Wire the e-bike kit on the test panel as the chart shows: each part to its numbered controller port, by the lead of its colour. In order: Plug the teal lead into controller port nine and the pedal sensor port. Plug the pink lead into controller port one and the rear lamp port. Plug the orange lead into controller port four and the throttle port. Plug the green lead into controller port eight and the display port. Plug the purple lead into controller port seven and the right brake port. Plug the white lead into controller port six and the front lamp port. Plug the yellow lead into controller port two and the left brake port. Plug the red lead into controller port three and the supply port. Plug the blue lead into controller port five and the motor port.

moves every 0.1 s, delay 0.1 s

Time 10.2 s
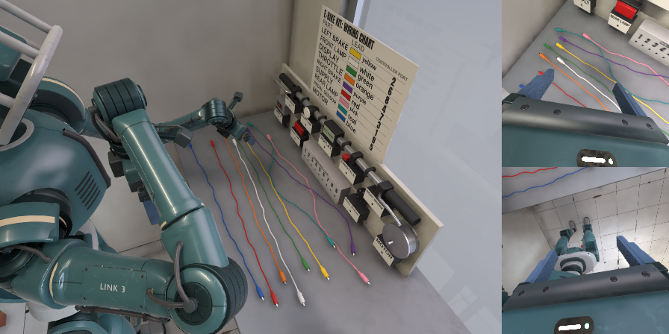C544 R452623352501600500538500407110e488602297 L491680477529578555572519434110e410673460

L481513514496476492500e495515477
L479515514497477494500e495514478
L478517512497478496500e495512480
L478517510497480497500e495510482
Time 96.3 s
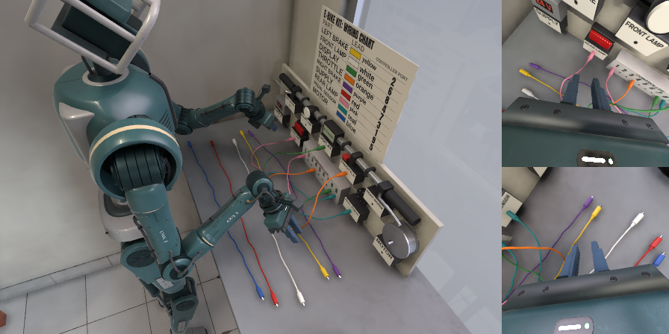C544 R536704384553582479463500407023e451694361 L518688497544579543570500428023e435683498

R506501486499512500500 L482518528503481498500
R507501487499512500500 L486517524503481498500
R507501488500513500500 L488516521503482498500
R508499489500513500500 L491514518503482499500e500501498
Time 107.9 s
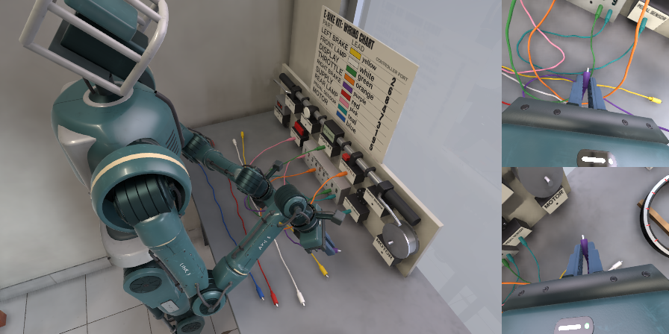C544 R555688366557582494489500401011e474691338 L527705419548582531553501415011e454681457

R530493525500484500500 L539509522503506502500
R533491528500482500500 L544509525504507501500
R534491530501481500500 L546509526504507501500
R533491529501482499500 L544509525503507501500e520480505
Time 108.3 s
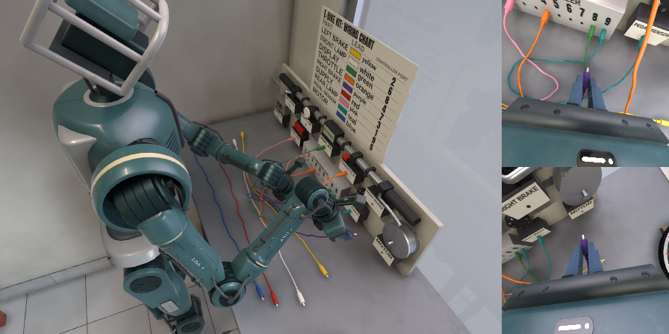C544 R568685377556582507513499401011e486686341 L544709429548582531546506411011e460676460

R530491526500483499500 L540508523503507501500e519480503
R524493521500486499500 L533507519503506501500e516483500
R518495516501490500500 L524505514502504501500
R510497509501494500500 L513503507
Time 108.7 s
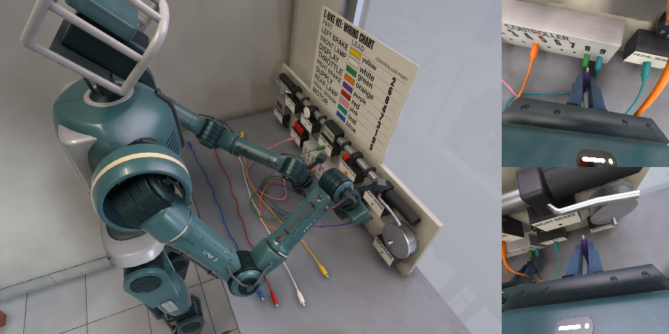C544 R579682386554582518532499405011e497680345 L558712437549582530539511408011e468668461

hold
hold
hold
L500500501
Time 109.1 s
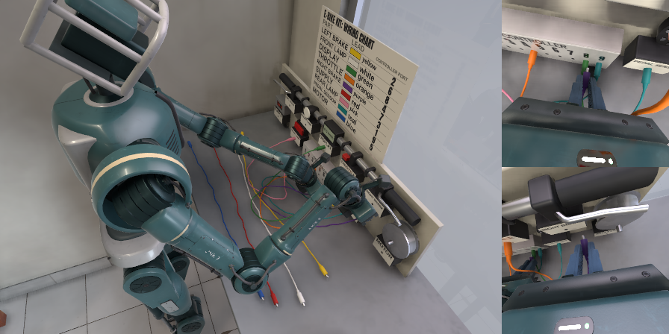C544 R581682388553582522537500407011e499679346 L561713438550581530537512408011e469666460

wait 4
R500500501 L500500501
R499501505 L499502505
R498501510 L497504510
R497501513 L496505514500501500500
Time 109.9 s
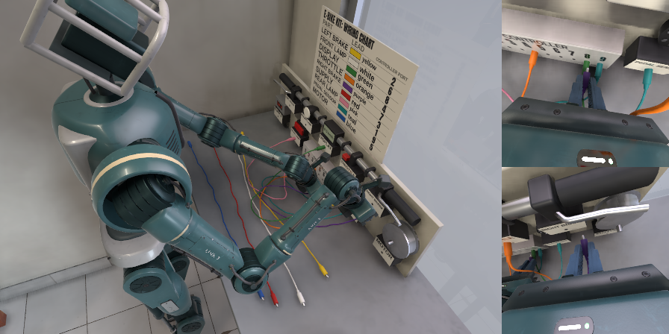C544 R581682388553582521537500407011e499679346 L561713439550581530537512408011e469666461

R497501514499500500500 L496505515
R498502513 L498506514
R499502512 L500508512501500500500
R502502509 L502508508
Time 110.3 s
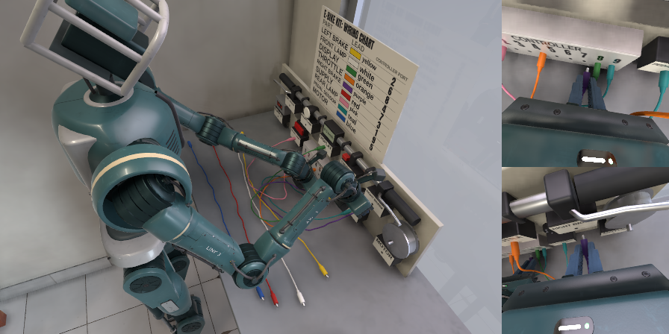C544 R580683394553582521537499407011e499679350 L560715445550581530536512408011e467668466

R505502505 L504507505
R506502502 L505504502
R505501502 L505501501
R504500502 L504499501
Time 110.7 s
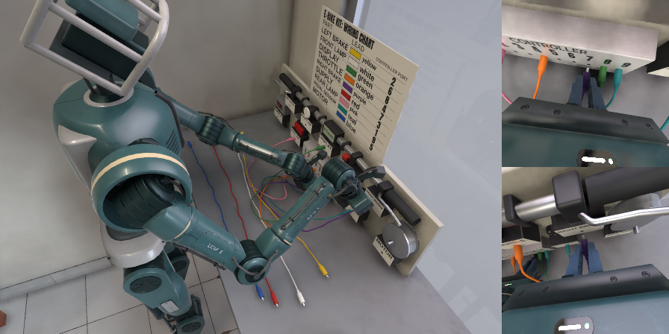C544 R582684397553582521537500407011e500678351 L561718448550581531536513408011e467668465

R504500502 L504499502
R505500502 L505500502
R505500502 L506500502
R506500502 L507500502
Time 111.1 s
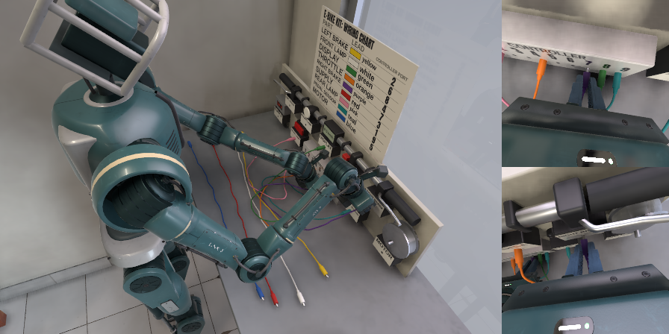C544 R583684398553582521537500407011e501677352 L563718448550581530536512408011e468667465

R508500503 L508500503
R510500504 L510500504
R512500504 L512500505
R510500504
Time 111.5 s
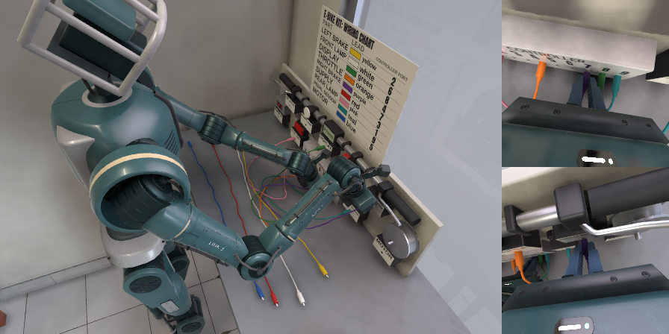C544 R585684398552583520537500407011e502676353 L564718449549582531537513408011e470665463

hold
hold
R505500502 L506500502
R503500501 L504500501
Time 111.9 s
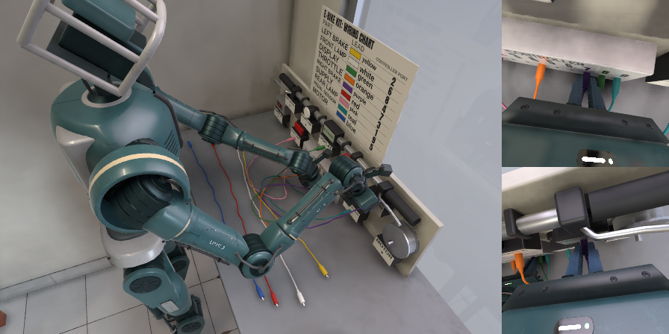C544 R585684398552583520537500407011e503675354 L565718449548582530537513408011e470664463

R500500500 L501500500
R499500499 L499500500
R498500499
L499500500
